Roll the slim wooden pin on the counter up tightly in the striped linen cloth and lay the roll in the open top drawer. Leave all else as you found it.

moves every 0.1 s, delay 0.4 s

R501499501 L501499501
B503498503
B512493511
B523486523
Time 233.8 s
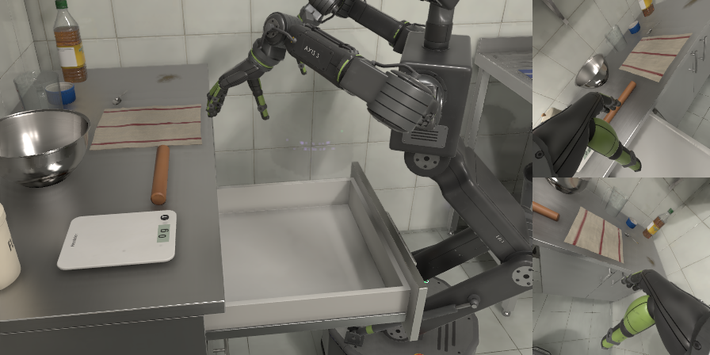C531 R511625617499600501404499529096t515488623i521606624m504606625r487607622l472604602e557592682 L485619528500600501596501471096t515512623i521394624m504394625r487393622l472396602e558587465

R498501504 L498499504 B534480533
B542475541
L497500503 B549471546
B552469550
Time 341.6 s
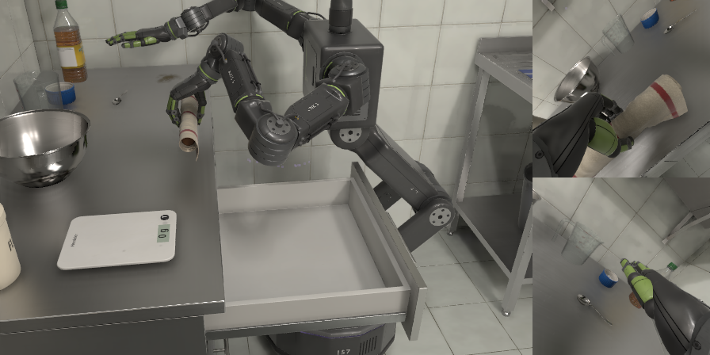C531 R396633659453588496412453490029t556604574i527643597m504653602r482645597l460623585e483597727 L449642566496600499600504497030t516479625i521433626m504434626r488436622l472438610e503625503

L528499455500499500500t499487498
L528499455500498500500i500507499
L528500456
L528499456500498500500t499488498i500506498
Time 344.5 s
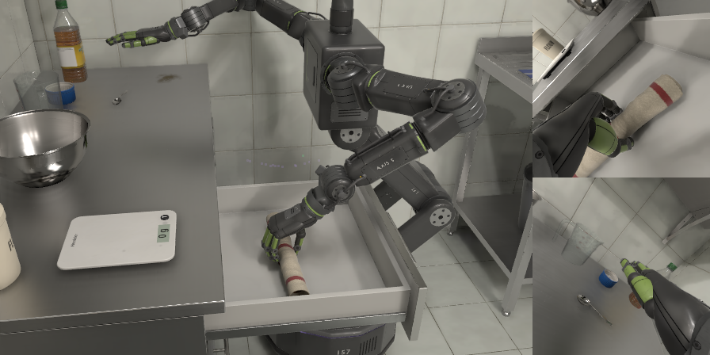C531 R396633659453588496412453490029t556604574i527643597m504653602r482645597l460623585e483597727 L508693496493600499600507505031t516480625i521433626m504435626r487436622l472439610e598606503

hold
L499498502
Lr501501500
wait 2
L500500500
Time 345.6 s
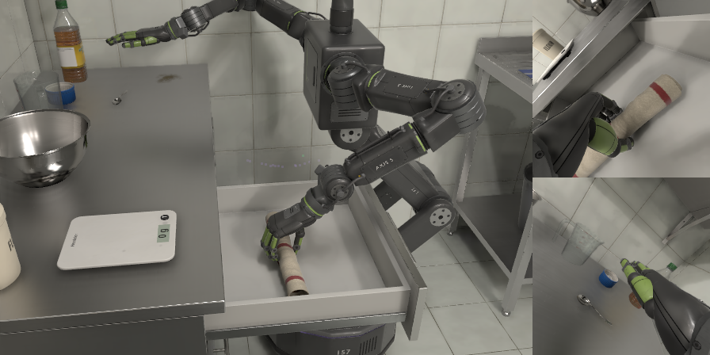C531 R396633659453588496412453490029t556604574i527643597m504653602r482645597l460623585e483597727 L508693496493600499600507505031t516480625i521433626m504435626r488436622l472439610e598606503

hold
L500499500
hold
hold
hold
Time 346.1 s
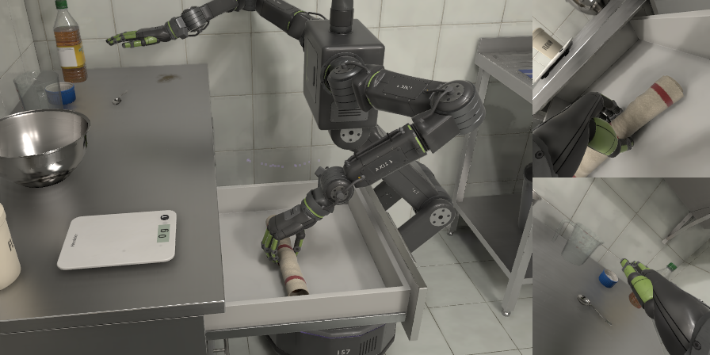C531 R396633659453588496412453490029t556604574i527643597m504653602r482645597l460623585e483597727 L508694496493600499600507505031t516480625i521433626m504435626r488436622l472438610e597606503

Lt500494499i500503500m500500499r500500499l500499500
Lt499500499i500496500m500494500r500493500l499492501
Lt499507499i500487500m500485500r500485500l497481501
Lt499511500i500484500m500484500r500481500l499482500
Lt500510500m500487500r500488500l500484499
Lr500493499l502491498
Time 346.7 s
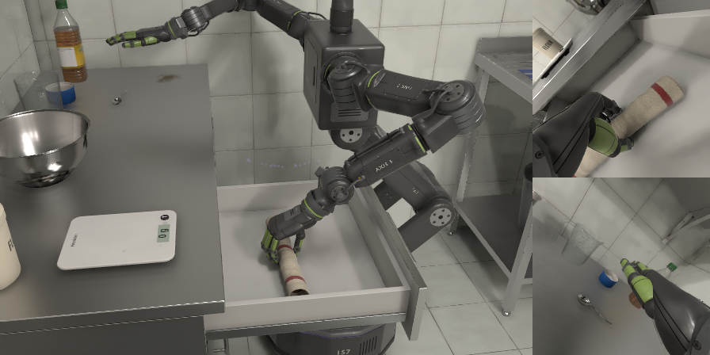C531 R396633659453588496412453490029t556604574i527643597m504653602r482645597l460623585e483597727 L508694496493600499600507505031t516479625i521433626m504434626r488435622l472437610e597606503

Li500498499m500498499
hold
hold
hold
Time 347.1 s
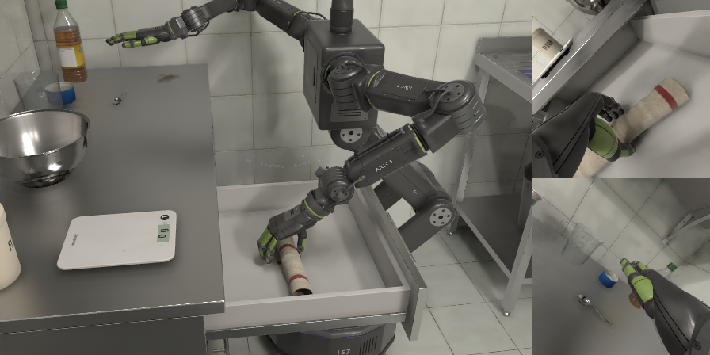C531 R396633659453588496412453490029t556604574i527643597m504653602r482645597l460623585e483597727 L508694496493600499600507505058t515490625i521417626m504417626r488417622l471416610e597606503

hold
hold
hold
hold
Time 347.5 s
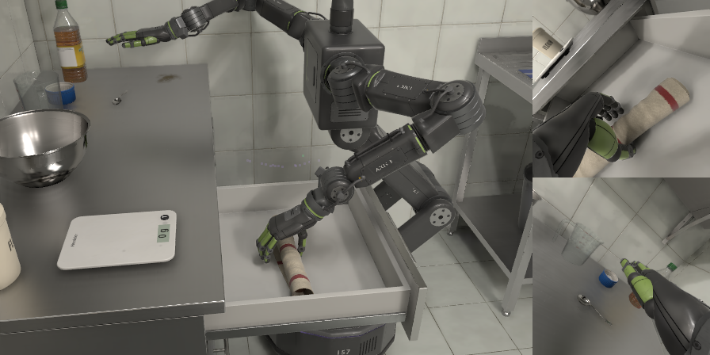C531 R396633659453588496412453490029t556604574i527643597m504653602r482645597l460623585e483597727 L508694496493600499600507505060t515491625i521416625m504416625r488415621l472413609e597606503

L500495501
L500487501
L500478501
L500471501
L499465501
L498459500e513496512
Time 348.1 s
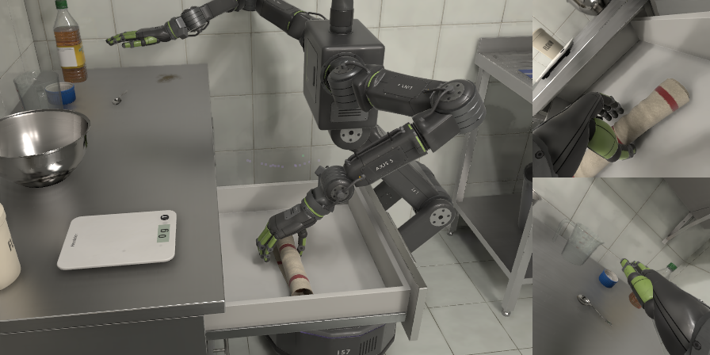C531 R396633659453588496412453490029t556604574i527643597m504653602r482645597l460623585e483597727 L508693496493600499600507505060t515491625i521416625m504416625r488415621l472413609e598606503

L497455500e514498512
L496452500e509498509
L496453500
L496455500
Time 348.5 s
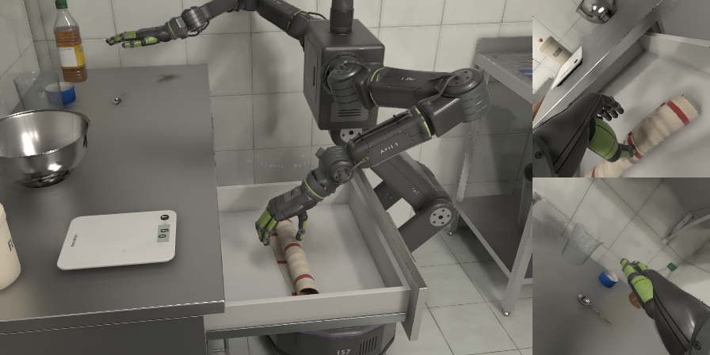C531 R396633659453588496412453490029t556604574i527643597m504653602r482645597l460623585e483597727 L508677496493600499600507505060t515491625i521416625m504416625r488415621l472413609e603601508

L497461500
L497471500
L498481500
hold
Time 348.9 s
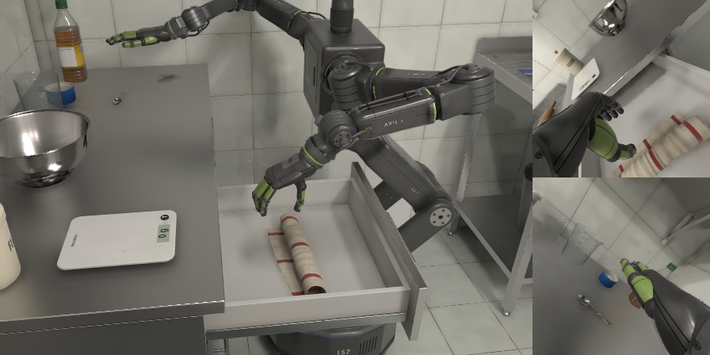C531 R396633659453588496412453490029t556604574i527643597m504653602r482645597l460623585e483597727 L506657496493600499600507505060t515491625i521416625m504416625r488415621l472413609e606600511

L500498501
hold
hold
L503508500500498500500
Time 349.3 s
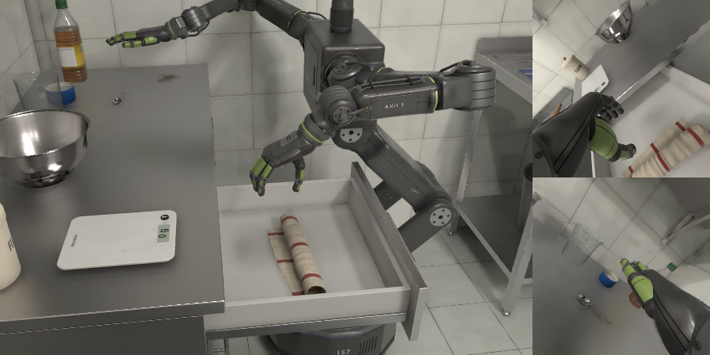C531 R396633659453588496412453490029t556604574i527643597m504653602r482645597l460623585e483597727 L506648496493600499600507505060t515491625i521416625m504416625r488415621l472413609e606599512

L506519500500497500500
L510530500500496499500
L513537500500495499500
L514543501500494498500
L515544501500494498500
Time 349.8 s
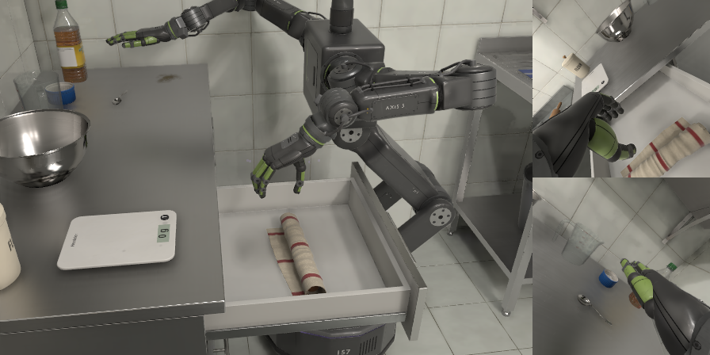C531 R396633659453588496412453490029t556604574i527643597m504653602r482645597l460623585e483597727 L507651496493600499600507507060t515491625i521416625m504416625r488415621l472413609e606599512

L511541500500495499500e496501496
L507537500e494506492
L502528500500499500500
L499519500500499500500
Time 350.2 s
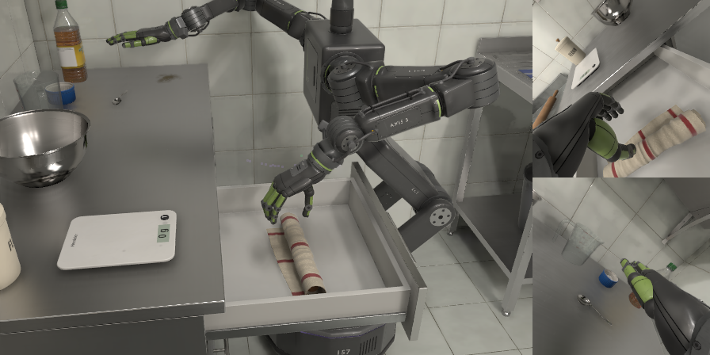C531 R396633659453588496412453490029t556604574i527643597m504653602r482645597l460623585e483597727 L512668496496600499599504515060t515491625i521416625m504416625r488415621l472413609e608598514

L499509501
hold
hold
L500499500
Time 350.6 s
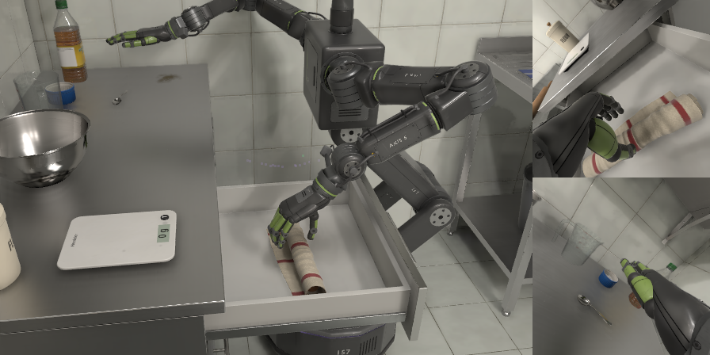C531 R396632659453588496412453490029t556604574i527643597m504653602r482645597l460623585e483597727 L515683495496600500598504519060t515491625i521416625m504416625r488415621l472413609e605599511

hold
L498502500
L496505500
L496505500
L496503500
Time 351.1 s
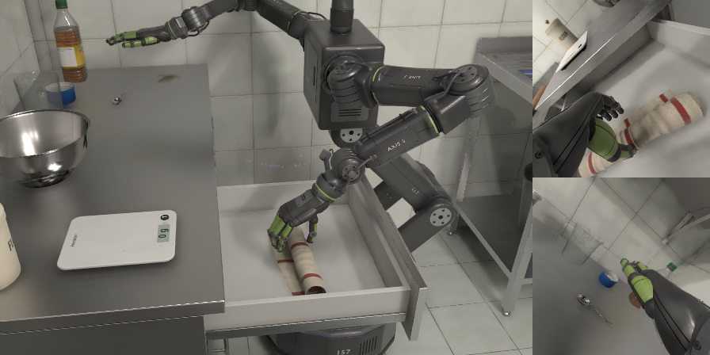C531 R396633659453588496412453490029t556604574i527643597m504653602r482645597l460623585e483597727 L515685495496600499598504519060t515491625i521416625m504416625r488415621l472413609e605600510

L494500499
L492497499
L490496499
L490497499
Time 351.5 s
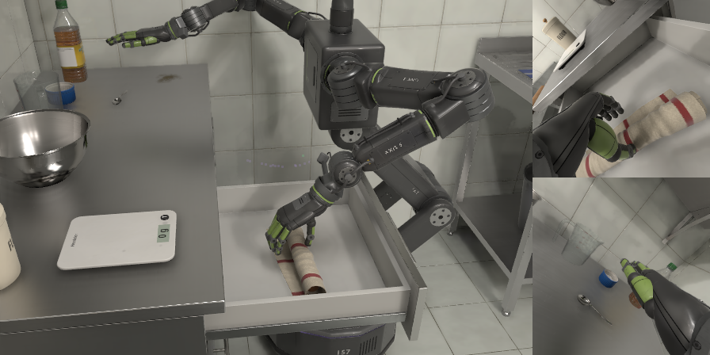C531 R396633659453588496412453490029t556604574i527643597m504653602r482645597l460623585e483597727 L513687495496600500598504519060t515491625i521416625m504416625r488415621l472413609e603602508

L490497498
L490497498
L490497499
L489498499
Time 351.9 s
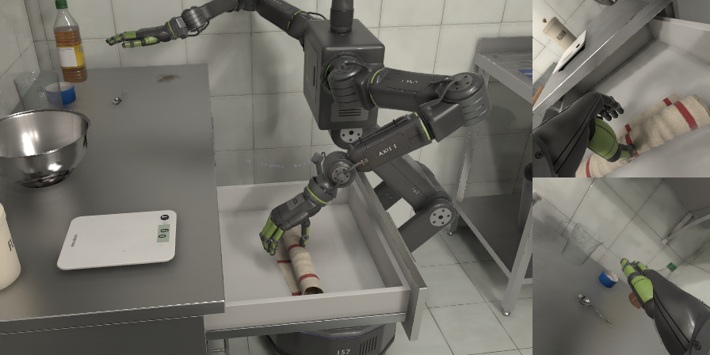C531 R396633659453588496412453490029t556604574i527643597m504653602r482645597l460623585e483597727 L509686494496600500598504519060t515491625i521416625m504416625r488415621l472413609e601604506

L489499499
L490499499
L494499499
hold
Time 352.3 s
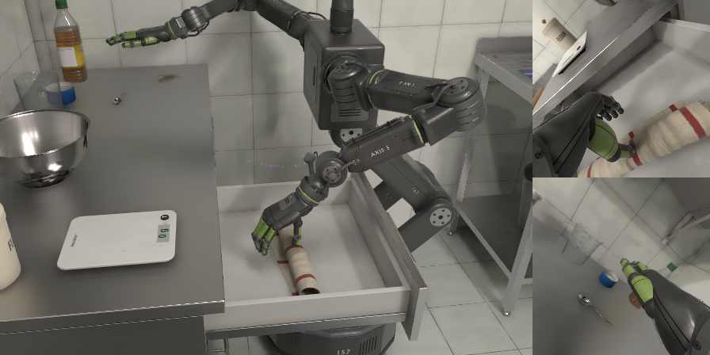C531 R396633659453588496412453490029t556604574i527643597m504653602r482645597l460623585e483597727 L505686494496600500598504519060t515491625i521416625m504416625r488415621l472413609e599605504

hold
hold
hold
L502495502
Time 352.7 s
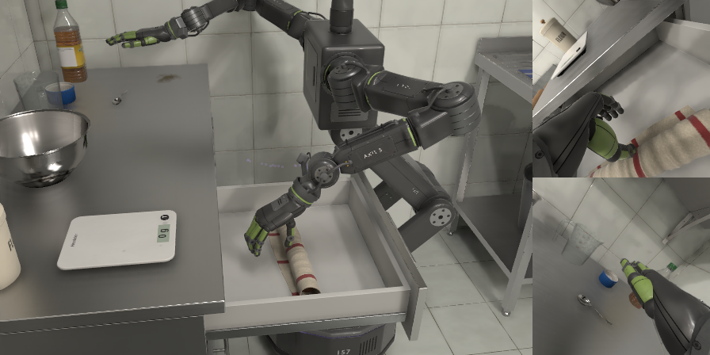C531 R396633659453588496412453490029t556604574i527643597m504653602r482645597l460623585e483597727 L502686493496600500598504519060t515491625i521416625m504416625r488415621l472413609e596606501

L506492502e508498506
L516494503e513495511
L523498505e517492515
L516505504
L506509502
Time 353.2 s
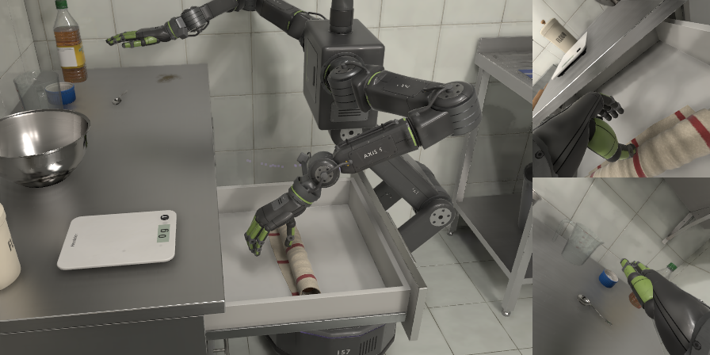C531 R396633659453588496412453490029t556604574i527643597m504653602r482645597l460623585e483597727 L502685493496600500598504519060t515491625i521416625m504416625r488415621l472413609e596606502

L500506501
hold
hold
hold
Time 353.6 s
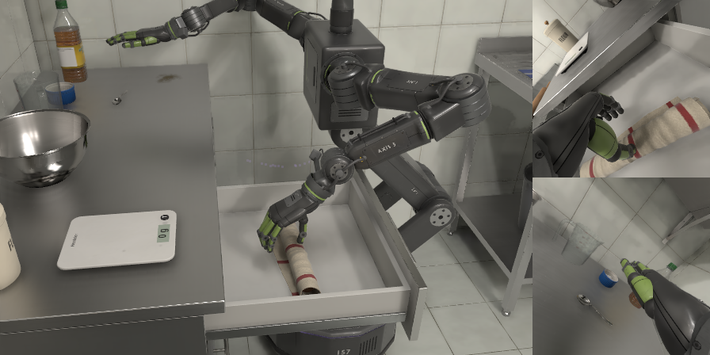C531 R396633659453588496412453490029t556604574i527643597m504653602r482645597l460623585e483597727 L509685494496600499598504519060t515491625i521416625m504416625r488415621l472413609e602604506

hold
L499501500
hold
L500501501
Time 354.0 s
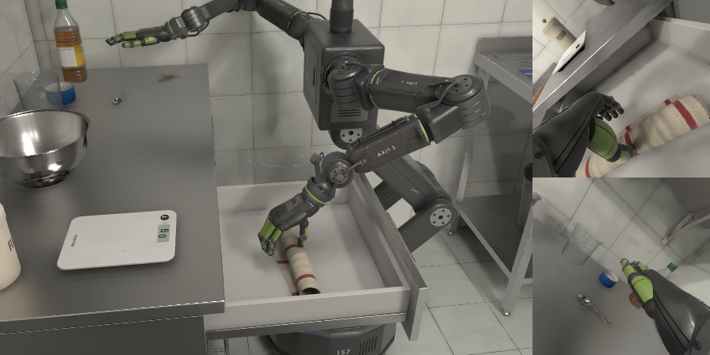C531 R396633659453588496412453490029t556604574i527643597m504653602r482645597l460623585e483597727 L509687494496600500598504519060t515491625i521416625m504416625r488415621l472413609e601604506

hold
L500500500
L499500500
L495499500
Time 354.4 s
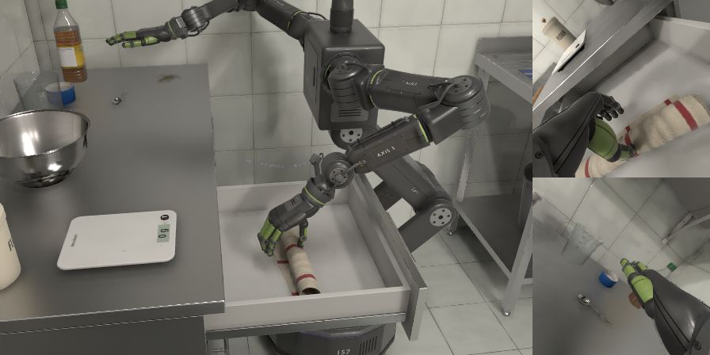C531 R396633659453588496412453490029t556604574i527643597m504653602r482645597l460623585e483597727 L509687494496600500598504519060t515491625i521416625m504416625r488415621l472413609e601605506

L491498499
L490499498
L489500498t500498499
L489500498
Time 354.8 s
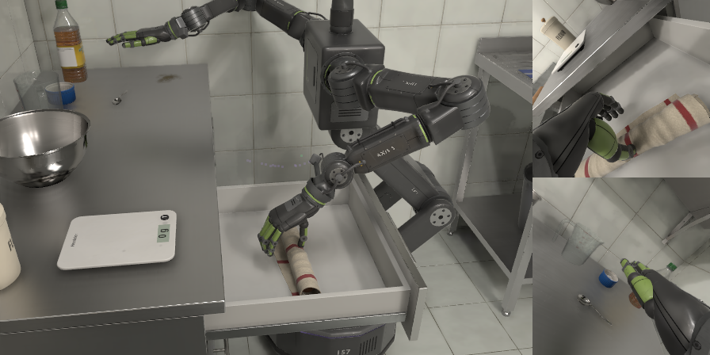C531 R396633659453588496412453490029t556604574i527643597m504653602r482645597l460623585e483597727 L509687495496600500598504519061t515492624i521416625m504416625r488415621l472413609e601605505

L489500498t500497500
L489501498
L489501498
L490501498t500496501
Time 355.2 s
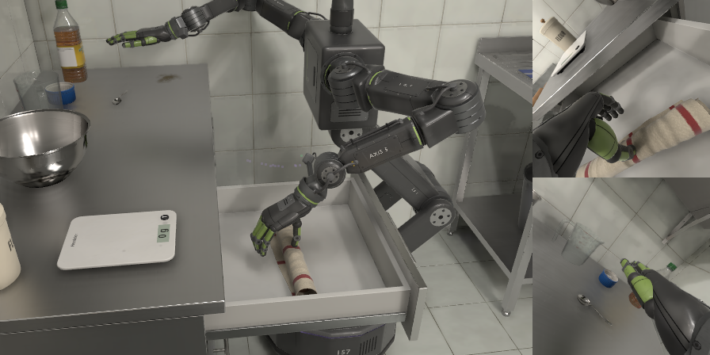C531 R396633659453588496412453490029t556604574i527643597m504653602r482645597l460623585e483597727 L505686494497600500598503519061t515492624i521416625m504416625r488415621l472413609e598606503

L490502498
L489502498
L490502498t501500500
L490501498
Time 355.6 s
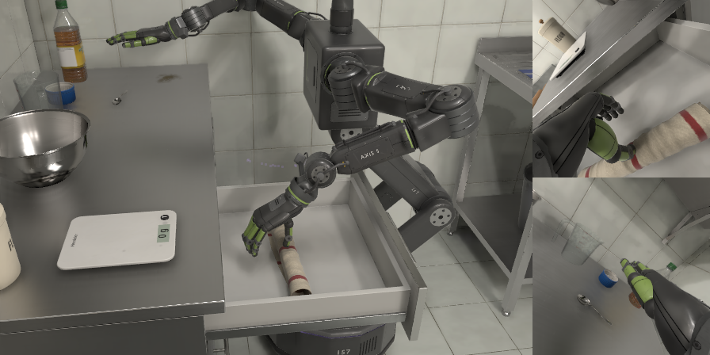C531 R396633659453588496412453490029t556604574i527643597m504653602r482645597l460623585e483597727 L500686493497600500598503519060t515491624i521416625m504416625r488415621l472413609e594608500

L491501499t501502500
L495500500t500503500
hold
L500498501
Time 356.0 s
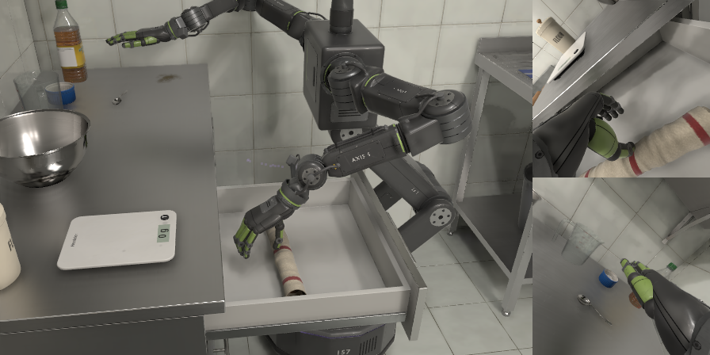C531 R396633659453588496412453490029t556604574i527643597m504653602r482645597l460623585e483597727 L495687492497600500598503519057t515488625i521416625m504416625r488415621l472413609e591609498

hold
hold
hold
hold
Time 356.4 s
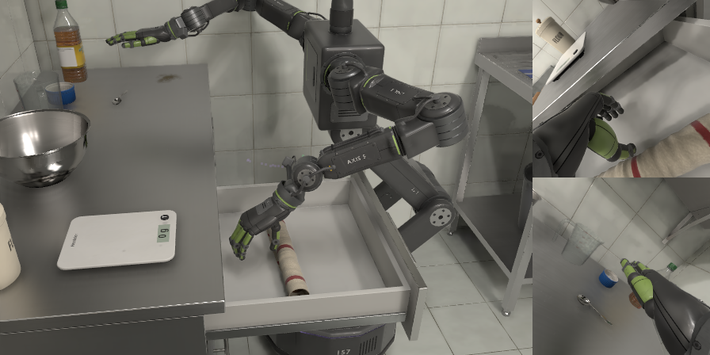C531 R396633659453588496412453490029t556604574i527643597m504653602r482645597l460623585e483597727 L493687491496600500598504519059t515490624i521416625m504416625r488415621l472413609e589610496

hold
hold
hold
hold
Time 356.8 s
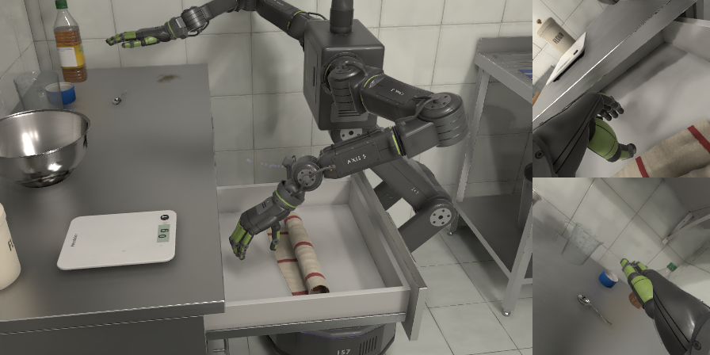C531 R396633659453588496412453490029t556604574i527643597m504653602r482645597l460623585e483597727 L493687491496600500598504519060t515490624i521416625m504416625r488415621l472413609e589610496

L503490501t500493500i500508500m500507500r500507500l500509500
L507481502t500488500i500512500m500512500r500512500l500514500
L516481503500500498500t500488500i500512500m500512500r500512500l500513500
L524485505500500497500t500489500i500512500m500511500r500512500l500512500
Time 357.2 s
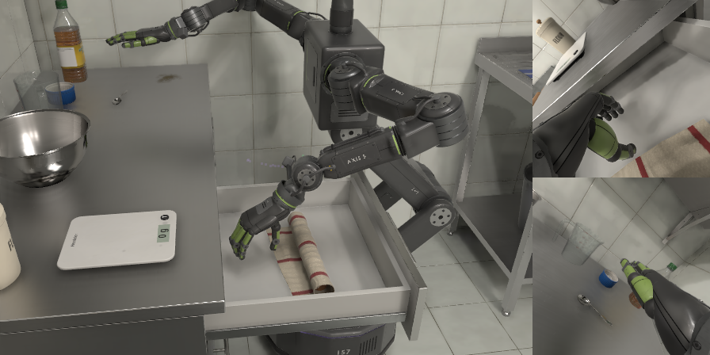C531 R396633659453588496412453490029t556604574i527643597m504653602r482645597l460623585e483597727 L493687491496600500598504519060t515490624i521416625m504416625r488415621l472413609e589610496

L528491506500500497500t500490500i500509500m500504500r500510500l500506500
L529496507500501497500t500497500i500504500m500504500r500504500l500505500e522492517
L530498507501501497500t500496500i500503500m500504500r500503500e520493518
L530498507501500497500t500494498i500503499m500502499e520490520
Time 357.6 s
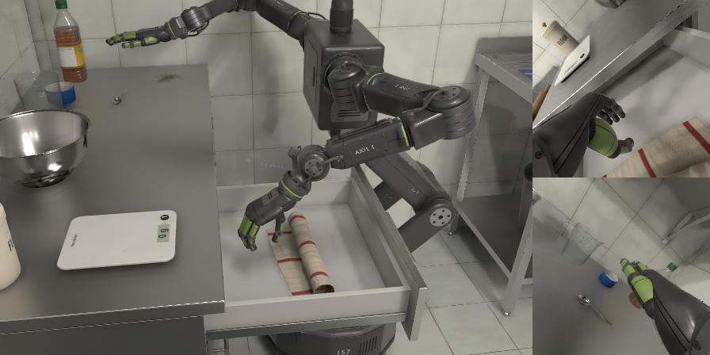C531 R396633659453588496412453490029t556604574i527643597m504653602r482645597l460623585e483597727 L498681492498600500598502519036t515479625i521428625m504428625r488427621l472427609e593607499

L531499507501500496500t500497500i500501500m500502500e517490520
L530499506501500496500t500492498i500503499m500501500e517491520
L529500506501500496500t500502501i500499501m500501501e516492520
L526503506t500495499i500502500m500501500
